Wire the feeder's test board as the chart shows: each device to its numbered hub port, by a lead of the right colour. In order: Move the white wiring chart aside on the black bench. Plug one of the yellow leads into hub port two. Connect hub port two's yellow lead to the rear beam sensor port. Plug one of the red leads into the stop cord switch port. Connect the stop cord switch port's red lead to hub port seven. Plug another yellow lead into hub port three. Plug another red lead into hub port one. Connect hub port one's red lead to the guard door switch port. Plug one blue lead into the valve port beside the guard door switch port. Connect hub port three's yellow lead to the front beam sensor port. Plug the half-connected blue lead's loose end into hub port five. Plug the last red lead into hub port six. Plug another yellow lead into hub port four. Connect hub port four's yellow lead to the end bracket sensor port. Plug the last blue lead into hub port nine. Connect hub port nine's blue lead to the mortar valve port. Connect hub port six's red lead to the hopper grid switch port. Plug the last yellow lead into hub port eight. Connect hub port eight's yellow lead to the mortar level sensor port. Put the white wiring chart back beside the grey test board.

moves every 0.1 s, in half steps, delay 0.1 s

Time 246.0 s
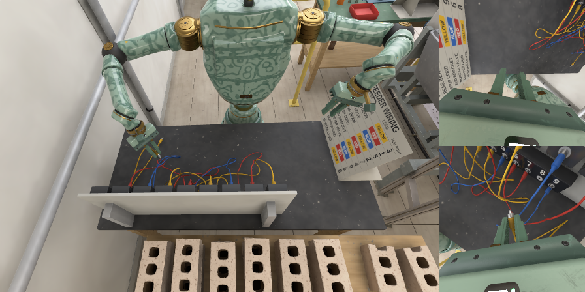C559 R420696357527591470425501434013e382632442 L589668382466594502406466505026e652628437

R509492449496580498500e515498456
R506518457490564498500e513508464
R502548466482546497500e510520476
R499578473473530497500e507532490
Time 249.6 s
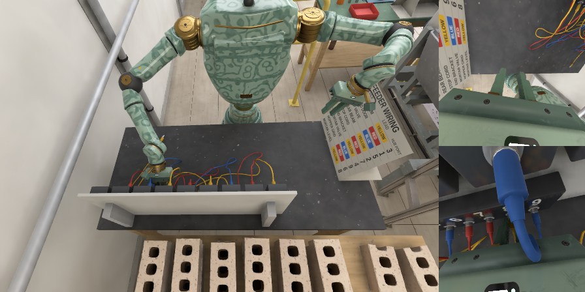C559 R421726322500576435400500500013e397649416 L589667383466594502406466505026e652628437

hold
hold
hold
hold
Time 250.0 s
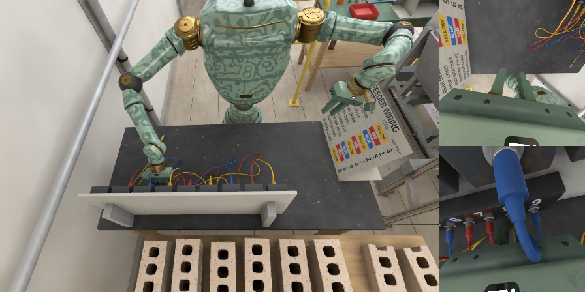C559 R421726322500576435400500500013e397649416 L589667383466594502406466505026e652628437

hold
hold
hold
R501500492
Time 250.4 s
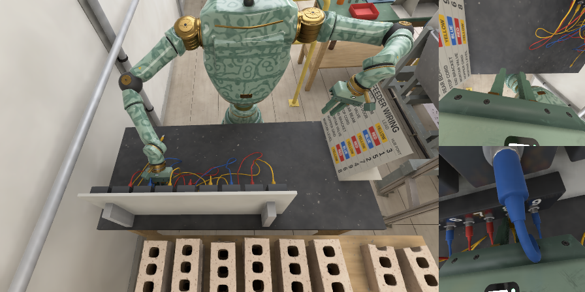C559 R421726322500576435400500500013e397649416 L589667383466594502406466505026e652628437

R501500498496500498513
hold
R501500498
hold
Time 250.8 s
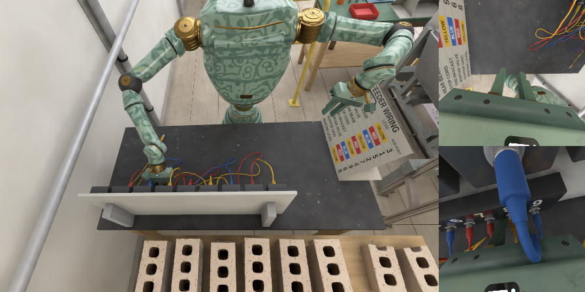C559 R421726322500575434400500500026e397649417 L589668382466594502406466505026e652628437

R500498504
R500492509
R499484517
R498472534e476480525
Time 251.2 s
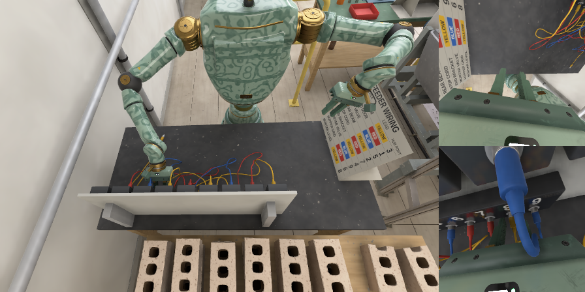C559 R421725323500575434400500500026e396649418 L589668382466594502406466505026e652628437

R501462553e465472539
R500456570e460466552
R500450576504498500506e460466561
R499436563509494500500e468460554
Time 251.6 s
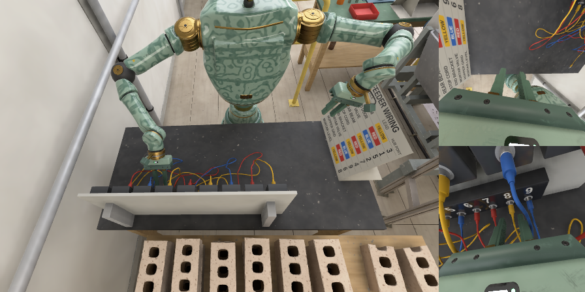C559 R421717335500575434400500500026e389644426 L589668382466594502406466505026e652629437

R498424540515492500500
R494408515523488501500
R494402499528484501500
R493410501527474503500
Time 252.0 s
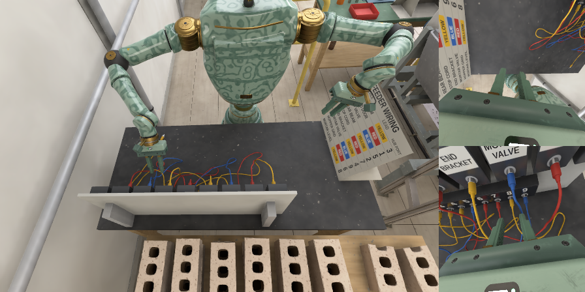C559 R419700341503583444400500494032e384635434 L589668382466594502406466505026e652628437

R493428512524462504500
R488464534520446504500
R483494554515430505500
R479514567512420507500
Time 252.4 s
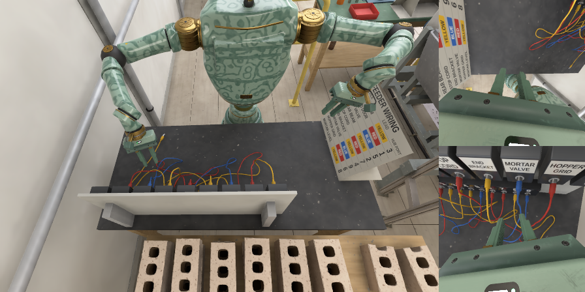C559 R417688346516591461407500463032e384630434 L589668382466594502406466505026e652628437

R480522572508416508500
R481526574508414508500
R480526576507414509500
R481526574504414511500
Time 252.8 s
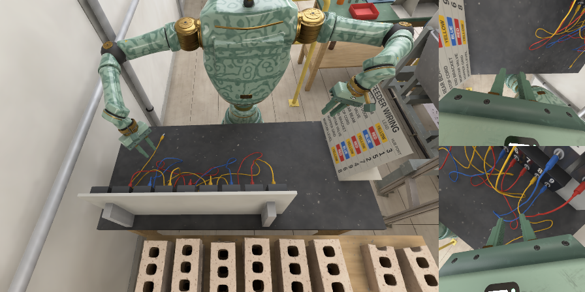C559 R413693361529594481444500417032e382631441 L589668382466594502406466505026e652628437

R480528576503412512500
R480528576503414512500
R480528576502414512500
R481528574500414511500
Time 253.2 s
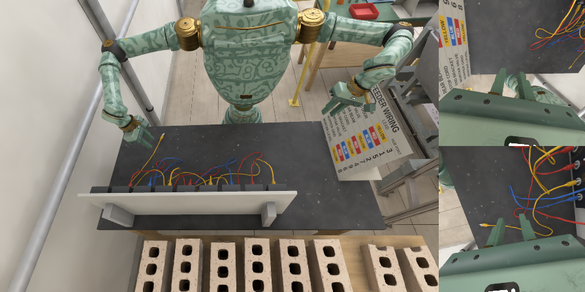C559 R409698377527596501503500400032e381631446 L589668382466594502406466505026e652628437

R479532574499414508500
R477544573502416501500
R476554570508418492500
R476566566515418487500
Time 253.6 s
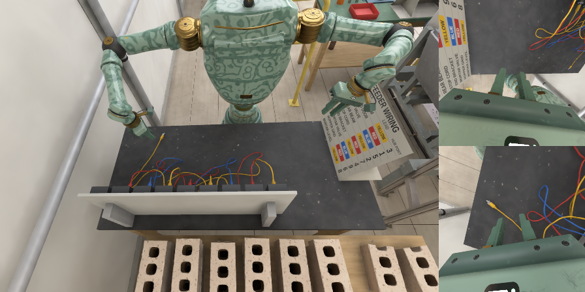C559 R405705390521597514555500416032e380631451 L589668382466594502406466505026e652628437

R477572564520418485500
R478572560523424488500e509520460
R479568558523428492500
R484550543517444496500
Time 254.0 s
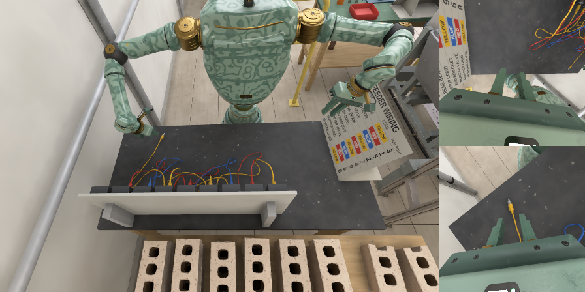C559 R399721405514590541594500466032e381635446 L589668382466594502406466505026e652628437

R489534530512464498500
R494516515506482501500
hold
R500500500500500500500
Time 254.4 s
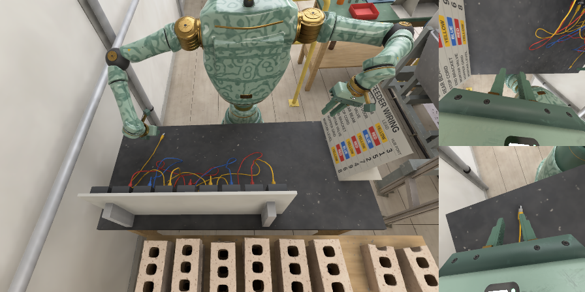C559 R397727411505586550599501489032e382638442 L589668382466594502406466505026e652628437

hold
hold
R500498500
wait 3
R509512504500512500500
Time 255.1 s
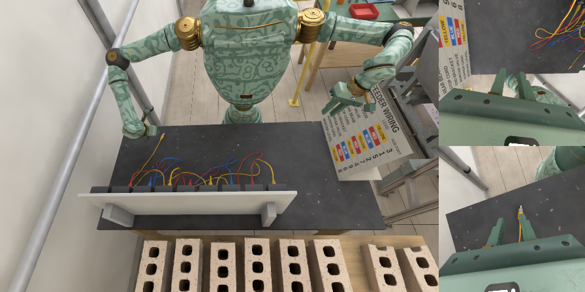C559 R397727411505586550599500489032e382638442 L589668382466594502406466505026e652628437

R518528508500524500500
R525542513500532500500
R527550514500534500500
R518548510500524500500
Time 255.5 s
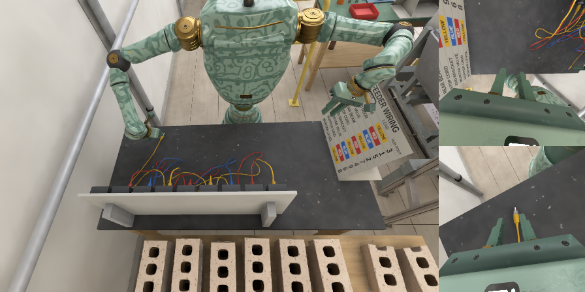C559 R401734413514586549596501472032e383640441 L589668382466594502406466505026e652628437

R507540503
R502528501498502499500
R500520500
hold
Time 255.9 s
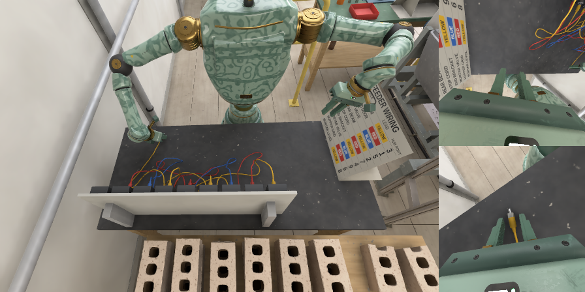C559 R403741413518586547593500464032e384643439 L589668382466594502406466505026e652628437

R499506502500500500468
hold
hold
hold
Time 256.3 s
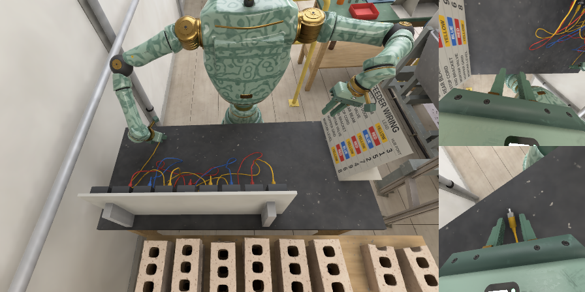C559 R403742413517586548593501464032e384644439 L589668382466594502406466505026e652628437

hold
hold
R502506501
hold
hold
